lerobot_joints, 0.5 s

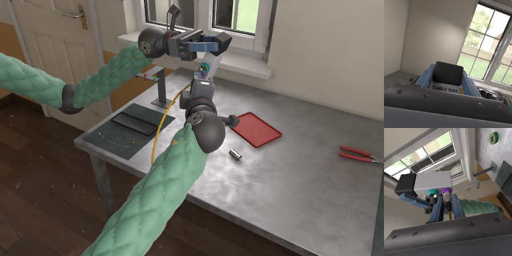R joints 51 28 -47 94 -55 43 39, 847 51 1205, 8 100 4, -18 5 -98, 20. L joints 38 23 -24 108 -139 29 5, 911 85 1291, 78 -60 18, -61 -79 7, 60. Torso joints 792. Camera 732 -644 1578, 12 79 -60, 99 -15 0
{"right_j1.pos": 50.9, "right_j2.pos": 28.3, "right_j3.pos": -46.9, "right_j4.pos": 93.9, "right_j5.pos": -54.9, "right_j6.pos": 42.8, "right_j7.pos": 38.5, "right_grip.pos": 18, "left_j1.pos": 37.5, "left_j2.pos": 22.5, "left_j3.pos": -23.8, "left_j4.pos": 108.2, "left_j5.pos": -138.6, "left_j6.pos": 29.3, "left_j7.pos": 5.0, "left_grip.pos": 54, "t1.pos": 792.4}

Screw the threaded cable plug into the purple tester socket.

{"right_j1.pos": 42.5, "right_j2.pos": 25.0, "right_j3.pos": -41.7, "right_j4.pos": 95.4, "right_j5.pos": -42.5, "right_j6.pos": 32.5, "right_j7.pos": 49.8, "right_grip.pos": 0, "left_j1.pos": 37.5, "left_j2.pos": 22.6, "left_j3.pos": -23.7, "left_j4.pos": 108.3, "left_j5.pos": -138.4, "left_j6.pos": 29.6, "left_j7.pos": 5.2, "left_grip.pos": 45, "t1.pos": 792.6}
